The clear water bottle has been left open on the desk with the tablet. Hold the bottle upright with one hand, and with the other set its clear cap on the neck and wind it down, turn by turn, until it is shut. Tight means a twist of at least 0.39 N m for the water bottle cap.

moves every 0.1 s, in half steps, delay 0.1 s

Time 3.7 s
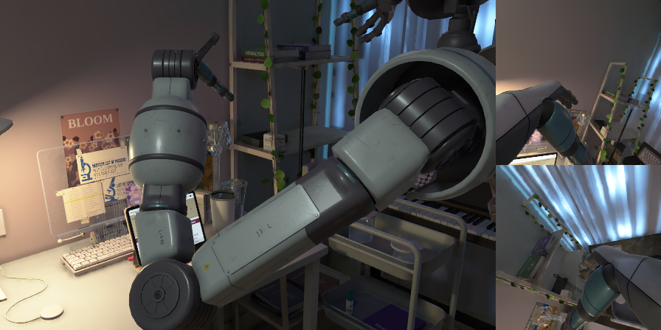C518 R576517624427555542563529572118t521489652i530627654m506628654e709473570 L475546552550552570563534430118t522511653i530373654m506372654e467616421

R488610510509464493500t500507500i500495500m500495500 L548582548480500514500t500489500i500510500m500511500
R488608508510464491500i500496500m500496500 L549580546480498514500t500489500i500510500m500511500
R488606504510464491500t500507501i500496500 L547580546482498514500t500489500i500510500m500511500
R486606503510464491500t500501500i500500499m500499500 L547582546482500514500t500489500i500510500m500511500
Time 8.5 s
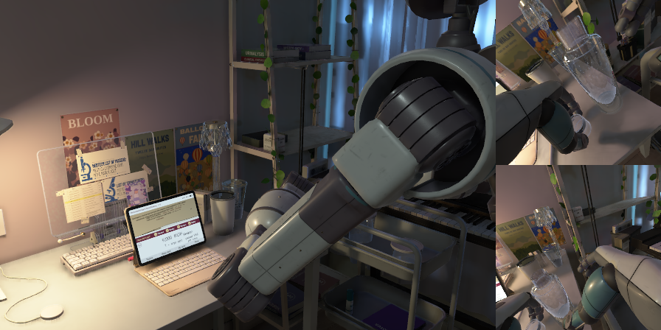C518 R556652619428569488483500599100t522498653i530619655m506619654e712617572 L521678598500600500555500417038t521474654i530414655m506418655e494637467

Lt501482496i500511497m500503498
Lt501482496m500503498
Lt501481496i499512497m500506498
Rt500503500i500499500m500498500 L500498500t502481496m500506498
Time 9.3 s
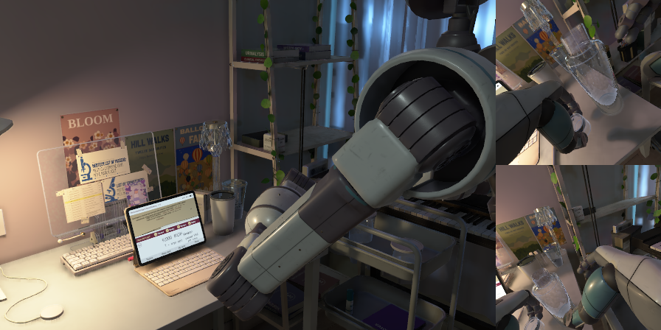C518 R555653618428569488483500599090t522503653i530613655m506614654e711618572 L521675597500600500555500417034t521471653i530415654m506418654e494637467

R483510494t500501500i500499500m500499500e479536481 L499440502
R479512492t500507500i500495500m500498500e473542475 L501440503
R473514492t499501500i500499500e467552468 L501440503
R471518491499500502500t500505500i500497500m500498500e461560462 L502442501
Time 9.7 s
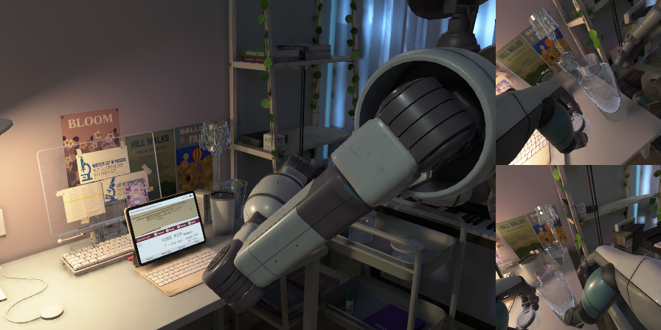C518 R551655617428569488483500599081t522508653i530609655m506611654e707625568 L521663598500600500555500417034t521471653i530415654m506418654e492634470

R468524490t500498500i500501500m500498500e453568454 L502444501
R465522491e443570446 L501440503500498500500
R462520492500500500500i500501500e436572439 L502440505500492500500
R462524492e433570436 L505444504502486501500
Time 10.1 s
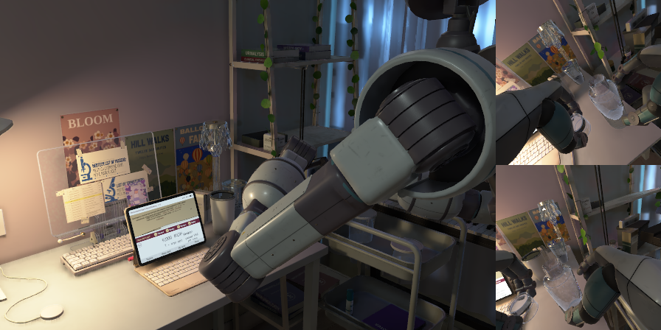C518 R544659615428568488483500599080t522508653i530609655m506609654e698638559 L521651598500600501556501417034t521471653i530415654m506418654e490631474

R466522493e437560440 L505444504506476502500t501480495i500514496m501507497
R474516494e445548447 L507444505507470503500t501482496i500513497m501506498
R486510497e468528466 L507466503506478502500t501480496i500514497e491476529
Re488512487 L504490501501492503500t502477494i499515496m500507497e461454517
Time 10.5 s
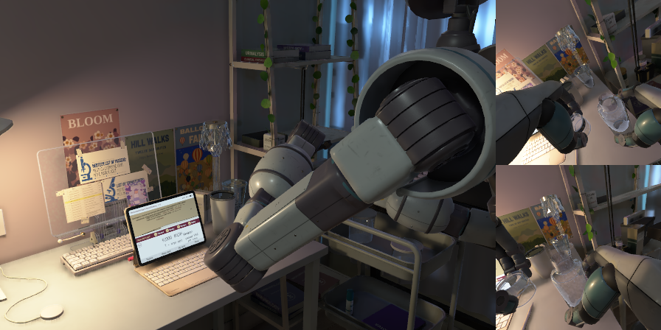C518 R538663613428568487483500598081t522508653i530609655m506609654e685650547 L522639599499600505569504428034t521471653i530416654m506418654e492629480

R497498501 Lt502474493i499517495m500508497e447440510
Lt503476493i499516495e450440509
Lt503474493e452438507
Lt503473493i500517495m501509497e456436509
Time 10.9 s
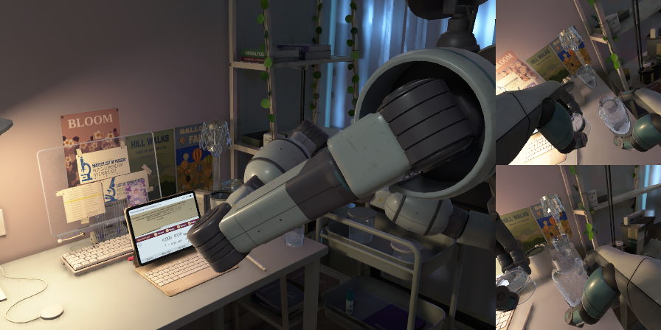C518 R537663614428568487483500599081t522508653i530609655m506609654e683652546 L522639599497600505570505429033t521471653i530416654m506418654e483619483

Le458434510
Le462434511
Le463434512
Le467432513
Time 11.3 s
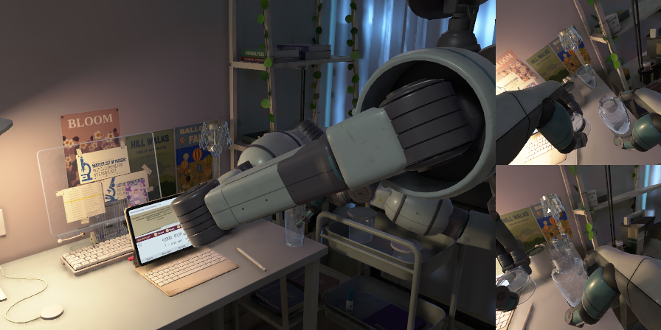C518 R537663614428568488483500599081t522508653i530609655m506609654e683652545 L522639599497600505570505429033t521471653i531416654m506418654e474605485

Le471430515
L500496500e475428516
Le477428515
Le481426516
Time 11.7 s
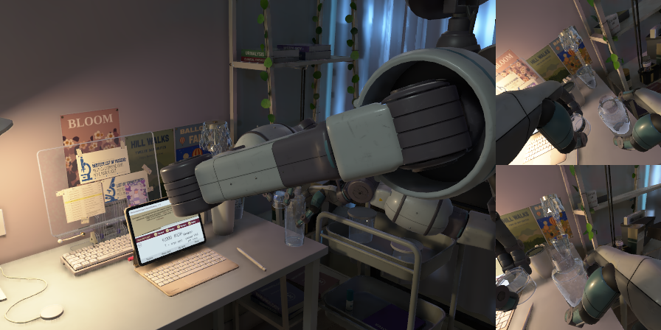C518 R537663614428568488483500599081t522508653i530609655m506609654e683652546 L522639599497600505570505429033t521471653i531416654m506418654e468591488

Le485424518
Le487424518
Le490426520
Le494424521
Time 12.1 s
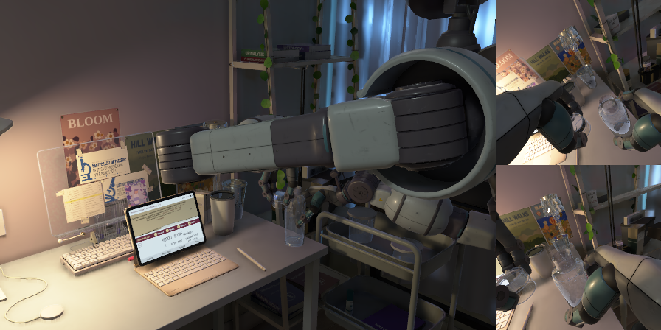C518 R537663613428568488483500599081t522508653i530609655m506609654e683652545 L522639599498600505570505429033t521471653i531416654m506418654e465575491

Le498422521
Rt500502500i500499500m500498500 L500494500500498500500t504473493e502426522
R496502499t500505500i500495500m500495500e489508489 L505476504504486501500e512450526
R493506497e480514480 L510458506506472502500t504476494i499516496m500508498e519474533
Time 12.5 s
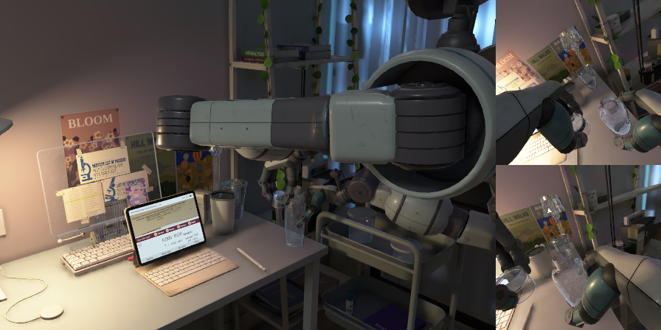C518 R537663614428568488483500599079t522508653i530608655m506608654e683652546 L522638599497600505571506430033t521471653i531416654m506418654e464560496

R492504499t500505500i500495500m500495500e483512483 L515444510509466504500t503480496i499513497m500506498e526482540
Rt500505500i500495500m500495500 L518446513509464504500t503477495i499515496m500507498e535472550
Ri500495500m500495500 L525450518509464504500t503475493i499517495m500508497e539474554
Rt500504500i500495500m500495500 L529452524509464504500t503473492i499518494e545484556
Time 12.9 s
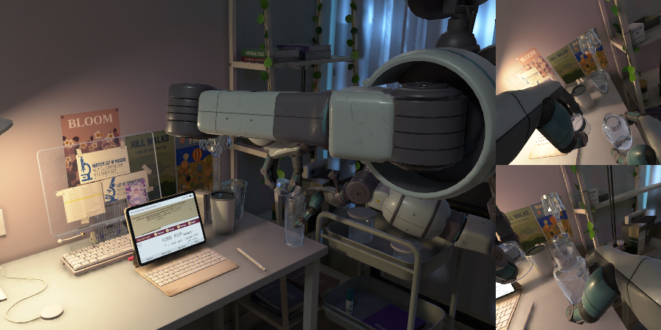C518 R536664613428568487483500599067t522514653i530602655m506601655e681654543 L525628602494599511586511450033t522471653i530416655m506418654e469554503

Rt500504500i500495500m500495500 L534462528507464505500m500509497
Rt499499500i500495500m500499500 L537470531507464505500
R500500500i500495500 L543484534507464503500e566498568
Rt500505500i500498500m500498500 L544498536509466504500e569500565
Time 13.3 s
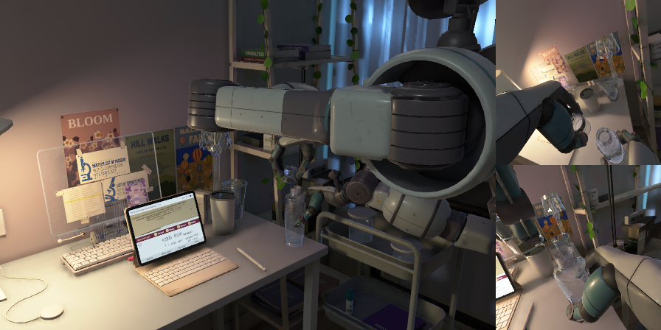C518 R536664613428568488483500599062t522515653i530596655m506598655e681654543 L532620607489598515595515474033t522470653i530416654m505418654e479553515

Rt501517499i500492499m500494499 L538512529509470505500e564518552
Rt502528496i500486497m500491498 L526520521507476505500e549546534
Rt502530495i500483497m500490498 L513524511506482502500e531554518
Rt502530494i500481496m500488497 L505522504504486501500e518546509
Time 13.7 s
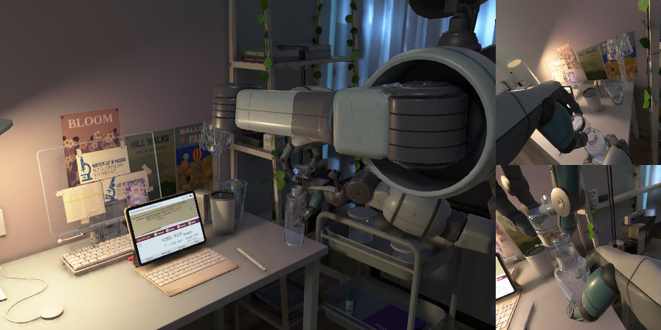C518 R536664613428568488483500599058t522518653i530595654m506597654e680654543 L538623613483597518598518495033t522470653i530416654m505418654e491557526

L502512501t503477494i499517496m501507497
Lt502482496i499513497m501506498
Ri499482497
hold
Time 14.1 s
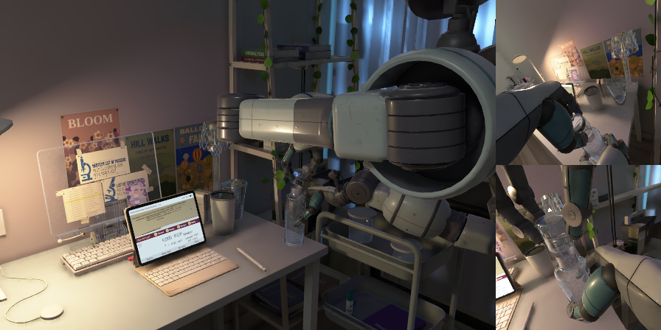C518 R536664613428568488483500599057t522518653i530594654m506597654e681654543 L539625614482597518598519500033t522471653i530415655m506418654e494563527

hold
L500500500
L503502499t502477494i500516495m501507497
L503506497t502476494i500517495
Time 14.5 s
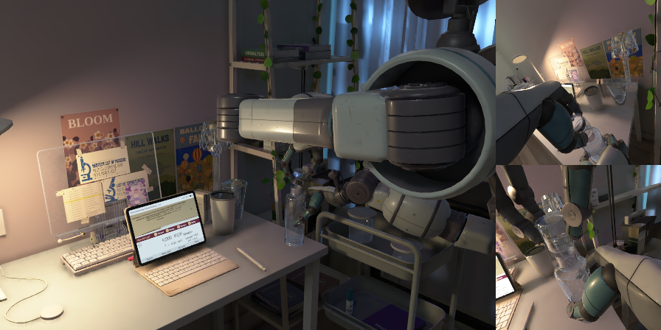C518 R536664613428568488483500599057t522518653i530595654m506597654e681654543 L539625614482597518598519500034t522471653i530415655m506418654e494563527

L504510495
L504510495
L503510497
L501512498
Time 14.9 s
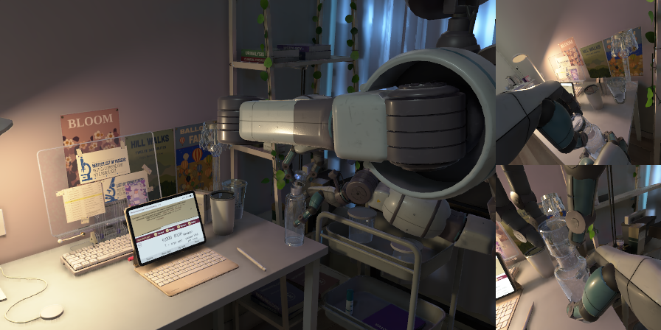C518 R536664613428568488483500599057t522518653i529595654m506597654e681654543 L540627613482597518598519500033t522471653i530416654m506418654e494564527

L500512500
L497510501
L496506505
L493504508501500498500
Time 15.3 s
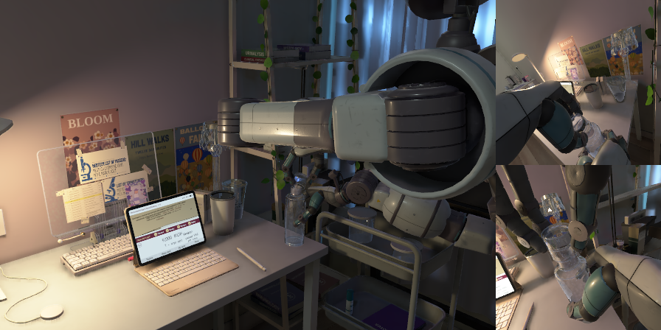C518 R536664613428568488483500599057t522518653i529595654m506597654e681654543 L539629613482597518598519500033t522471653i530416654m506418654e494566527

Rt500529494 L493502508499500497500
L490502509491500490500
L489500511485500484500e495496496
L489502511480500480500e495496496
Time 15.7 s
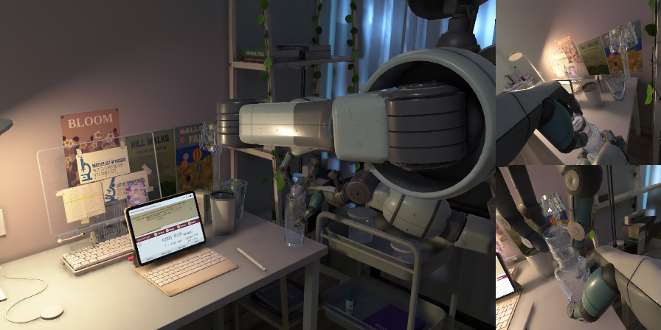C518 R536664613428568488483500599057t522518653i529595654m506597654e681654543 L538630614486598514599514499033t522471653i530416654m506418654e494566526

L491502507480500480500t502474493i499517495m500508497
L494508504485500484500
L497508503491500490500t502476494i499516496
L502508501495500496500
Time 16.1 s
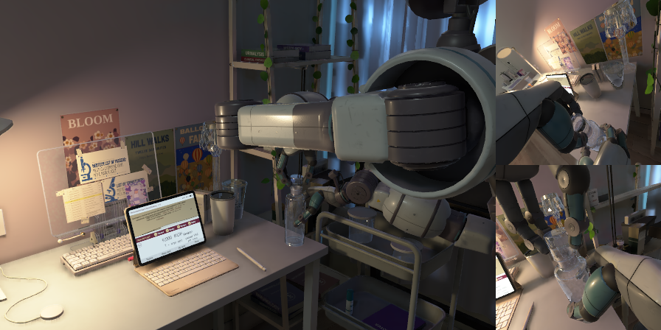C518 R536664613428568487483500599057t522518653i529595654m505597654e681654543 L537631615499600502600501498033t521471653i530416654m506418654e493566526

L503508499
L503510499
L501512498
L500512500
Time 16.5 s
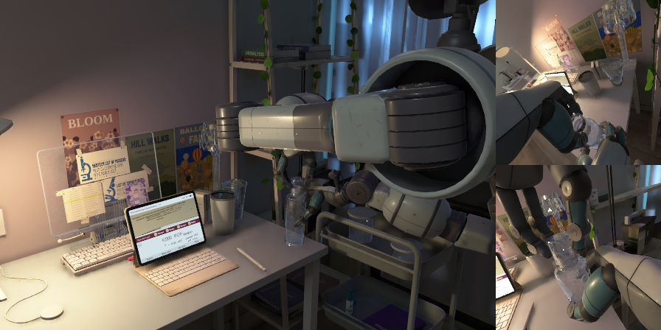C518 R536663613428568488483500599057t522518653i529595654m505597654e681654543 L537633615500600500600500498033t521471653i530416654m506418654e494568526

L500510500
L500506500
Lt503473492i499519494
Lt503469491i499521494m500510497
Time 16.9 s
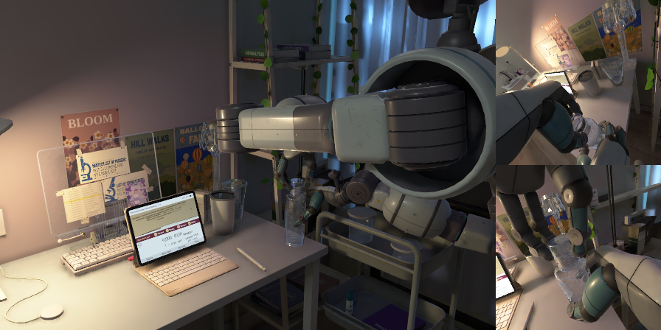C518 R536664613428568488483500599057t521518653i529595654m505597654e681654543 L537634615500600501600500498033t521471653i530416654m506418654e494568526

Lt504466489i499523492m501511496
L500504500499506497500
L501504503499540497500e470480482
L501502503501580498500
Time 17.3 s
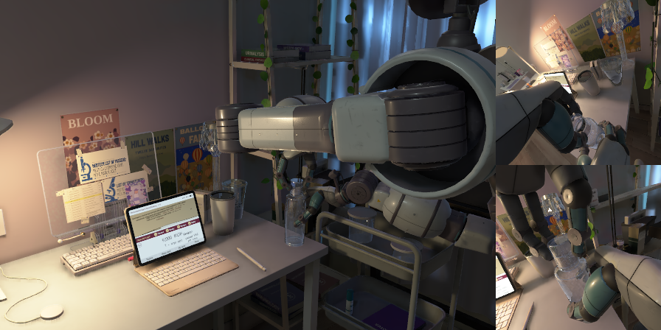C518 R536664613428568488483500599057t521518653i529595654m505597654e681654543 L537634615500600500600500494033t521470653i529416654m506418654e493568525

L500502500501604498500e422456440
L501502498501610498500
R498500499 L500502500501612498500e422466425
L500504500501612496500e427472423
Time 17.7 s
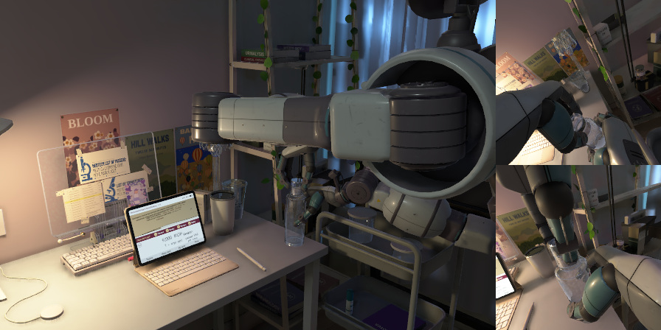C518 R536663613428568487483500599057t522518653i529595654m505597654e681654543 L537634616499600499571500430033t521470653i529416654m506418654e480560516

L501504498501606496500
L501502498501598496500e452480441
L501504498501588496500e469462463
L500504500501574496500e481456478
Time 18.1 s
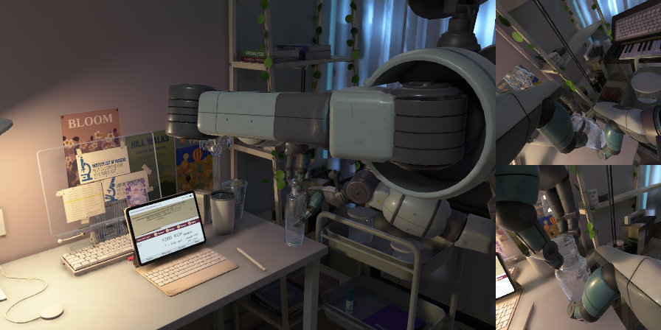C518 R536663613428568487483500599057t521518653i529595655m505597654e681654543 L538634615499600499506499400033t521470653i529416654m506418654e469555503

L500502500501562496500
L500504500500558496500
L498504499500558496500
L499502502501556496500
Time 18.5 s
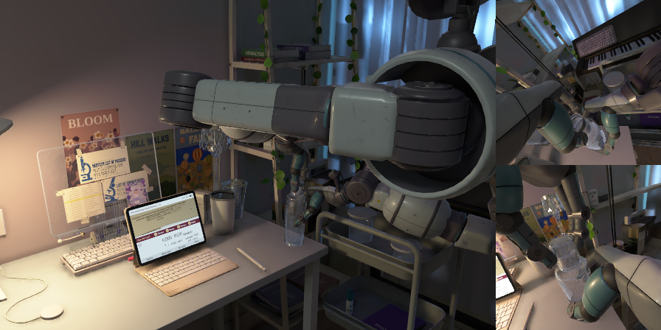C518 R536663613428568488483500599057t521518653i529595655m505597654e681654543 L538634615499600500462499408033t521470653i529416654m506418654e466548500

L502502501501556496500e501556496
L502502501501556498500e506578500
L500502500501562498500
L501502498501568498500
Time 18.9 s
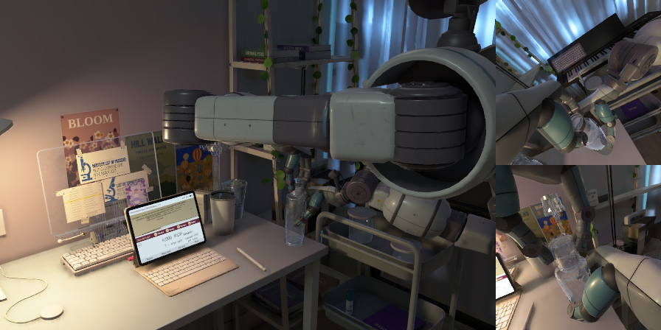C518 R536663613428568488483500599057t521518653i529594655m505597654e681654543 L537634615499600500429500430033t521470653i529416654m506418654e467557500

L500502500501574498500
L502502501501582498500e550536553
L502502501499592497500
L502502501498602499500e581510585
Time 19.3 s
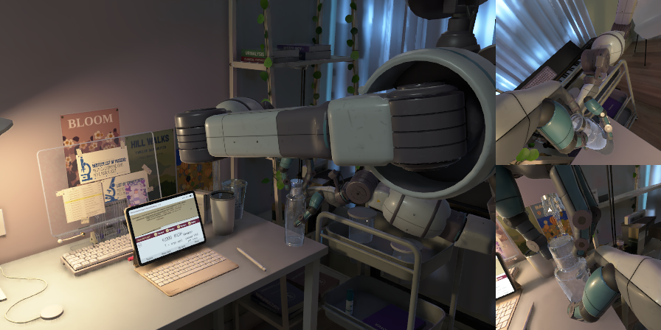C518 R536663613428568488483500599057t521518653i529594655m505597654e681654543 L537634615500600501403500477033t521470653i529416654m506418654e473568506

L502504501500608500500
L502502501500612500500e602486592
L502502501498612499500
R500500500 L502502501497588501500e586478567
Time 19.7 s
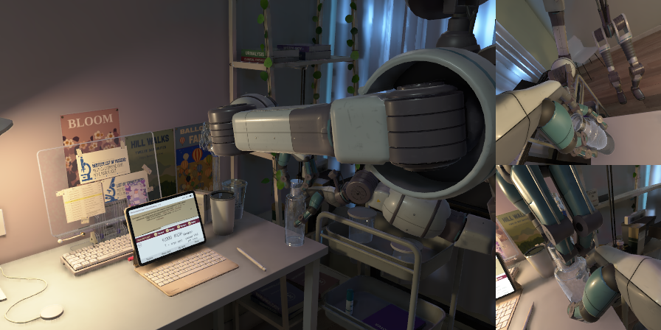C518 R536663613428568488483500599057t521518653i529594655m505597654e681654543 L537634615501600501414500551033t522470653i529416654m506418654e490569523

L504500500497546501500t502466489
L501500498
R496500499
Lt503469491i500521494m500510497
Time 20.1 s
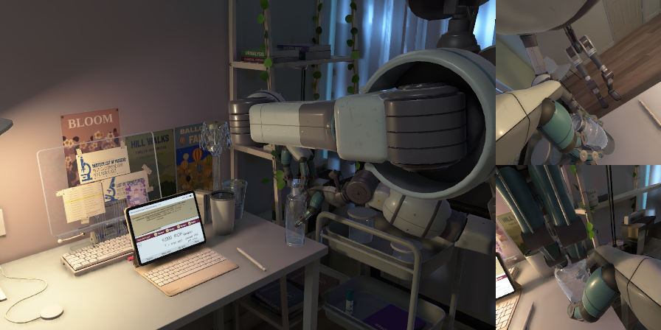C518 R536663613428568488483500599057t521518653i529594655m505597654e681654543 L537634615500600501433500574033t521470653i529416654m506418654e501566531

R499500502 Lt501484496i500511497m500505498
L502502501t501500500i499500500m500501500
L500502500500498500500t500501500i499500500m501500500
L500502500i500499500m500499500
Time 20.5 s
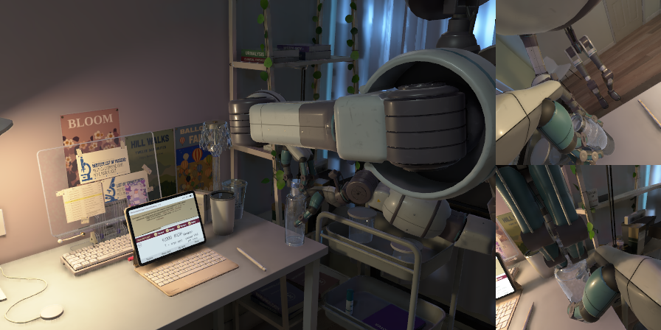C518 R536663613428568488483500599057t521518653i529594655m505597654e681654543 L537634615500600500433500574035t521472653i530415654m506418654e501566532

Rt503530494m501489498 Lt500499500i500499500m500499500
R500500500 Lt500500499i500499500m500498500
L500502500498478499500t500504500i500495500m500494500
L501502498498436499500t500507500i500490500m500488500e445514458
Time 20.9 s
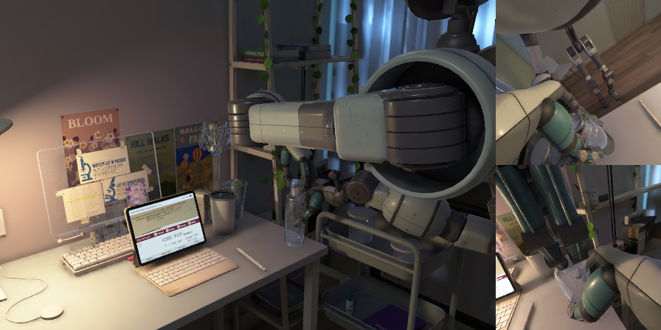C518 R536663613428568488483500599057t521518653i530594655m506597654e681654543 L537635615500600500432500573038t521474653i530413654m506416655e501566531

L497500497500404500500t500509500i500490500m500489500
R497500497 L497498497500392500500t500505500i500494500e398514414
L501500498501392498500t501501500i500499500
R502500501 L503498499501394498500e410498410
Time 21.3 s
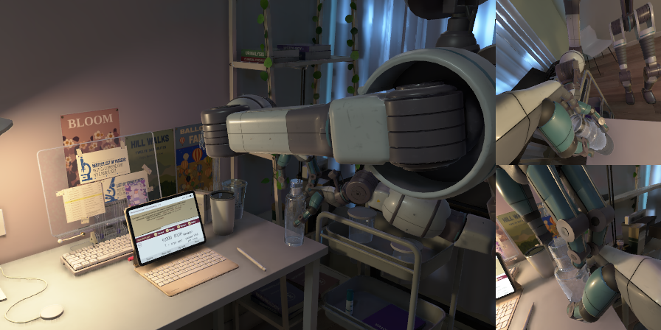C518 R536664613428568488483500599057t522518653i530594655m506597654e681654543 L537635614499600499401499516057t521481653i530403654m506404655e486569520

L504496500501400498500
R502500501 L502498501503410497500e439460436
L502502501503420497500e452444452
L500498500503428499500
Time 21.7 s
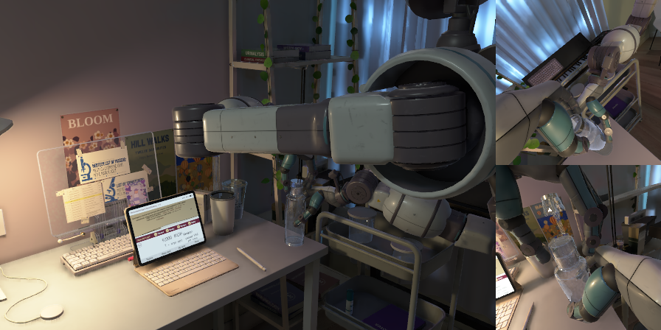C518 R536663613428568487483500599057t522518653i530594655m506597654e681654543 L538635615499600499414499450056t522480653i530404654m506404655e471565505

L503500499501438498500
L502498501503444499500e487438489
L499500502503446499500
R500500500 L500500500502444501500e494480493
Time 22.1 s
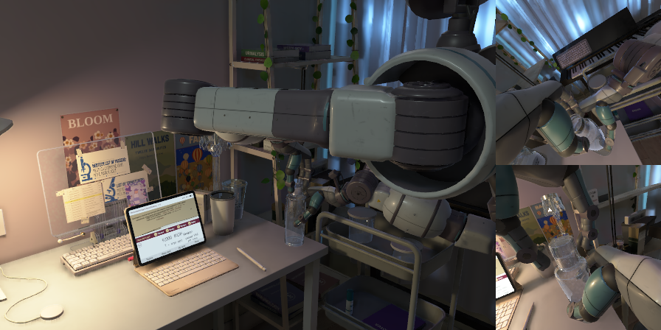C518 R536663613428568487483500599057t522518653i530594655m506597654e681654543 L538635615500600500444500417056t522480653i530404654m506404655e467552500

L500502500500442500500
L500502500500440500500
L499496504499438502500
L501500503499430502500
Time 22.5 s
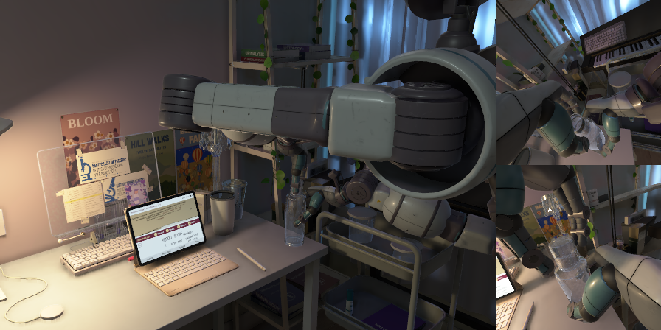C518 R536663613428568488483500599057t522518653i530594655m506597654e681654543 L538635615501600500482500402056t522480653i530404654m506404655e466550500

R500500500 L501500503501420503500
L500502500501410503500e534528541
L499500502499400502500
L499500502499394504500e565524572
